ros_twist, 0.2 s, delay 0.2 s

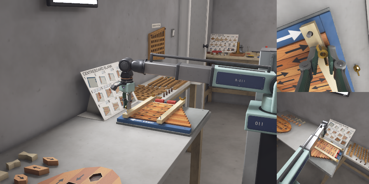R 172 -739 951, 0 0 -100, -32 -95 0, 17. Base. Camera 1554 -31 1440, -88 -41 -26, -42 91 0

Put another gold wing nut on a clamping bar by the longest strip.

twist: {linear: {x: 0.038, y: 0.014, z: 0.001}, angular: {x: 0.00, y: -0.02, z: 0.60}}
gripper: {position: 0.008}
cmd_vel: {linear: {x: 0.000, y: 0.000}, angular: {z: 0.00}}
